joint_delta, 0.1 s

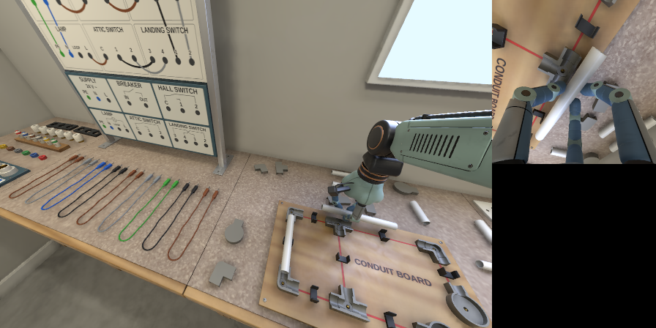R joints 4 -1 105 1 63 3, 416 -27 54, 0 0 -100, 99 -14 0, 21, tips 0 -21 146, 14 10 145, -14 10 145. Torso joints 79. Base. Camera 87 224 483, 75 12 -65, 16 -99 0

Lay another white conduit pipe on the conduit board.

R570477527511501432485t500509497i497494498m503495498 B500500500
